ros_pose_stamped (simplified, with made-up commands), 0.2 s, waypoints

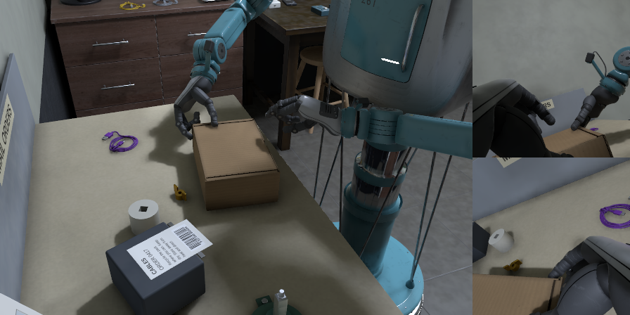R 492 -168 74, 11 89 -43, 86 -30 -40, 31, tips 15 15 124, 15 79 125, 6 44 74. L 359 -46 108, 37 -73 -58, -66 24 -72, 29, tips 15 -17 125, 15 -78 126, 7 -43 74. Base. Camera 913 575 577, -47 -67 -57, -82 57 1
right_pose: {position: {x: 0.4921, y: -0.1682, z: 0.0745}, orientation: {x: -0.747, y: -0.399, z: -0.306, w: 0.434}}
right_gripper: {position: 0.0313}
right_thumb: {thumb_x: 0.0150, thumb_y: 0.0151, thumb_z: 0.1245}
right_index: {index_x: 0.0148, index_y: 0.0792, index_z: 0.1249}
right_middle: {middle_x: 0.0063, middle_y: 0.0436, middle_z: 0.0739}
left_pose: {position: {x: 0.3593, y: -0.0455, z: 0.1084}, orientation: {x: 0.413, y: -0.787, z: 0.459, w: 0.008}}
left_gripper: {position: 0.0290}
left_thumb: {thumb_x: 0.0149, thumb_y: -0.0165, thumb_z: 0.1247}
left_index: {index_x: 0.0146, index_y: -0.0777, index_z: 0.1260}
left_middle: {middle_x: 0.0066, middle_y: -0.0434, middle_z: 0.0738}
base: {forward: 0.0000, left: 0.0000, turn_left: 0.000}

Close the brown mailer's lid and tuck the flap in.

right_pose: {position: {x: 0.4896, y: -0.1691, z: 0.0699}, orientation: {x: -0.743, y: -0.416, z: -0.324, w: 0.412}}
right_gripper: {position: 0.0293}
right_thumb: {thumb_x: 0.0088, thumb_y: 0.0172, thumb_z: 0.1237}
right_index: {index_x: 0.0148, index_y: 0.0787, index_z: 0.1249}
right_middle: {middle_x: 0.0062, middle_y: 0.0436, middle_z: 0.0740}
left_pose: {position: {x: 0.3633, y: -0.0310, z: 0.1205}, orientation: {x: 0.412, y: -0.786, z: 0.461, w: 0.008}}
left_thumb: {thumb_x: 0.0150, thumb_y: -0.0164, thumb_z: 0.1248}
left_index: {index_x: 0.0146, index_y: -0.0778, index_z: 0.1259}
left_middle: {middle_x: 0.0066, middle_y: -0.0437, middle_z: 0.0736}
base: {forward: 0.0003, left: 0.0001, turn_left: 0.000}
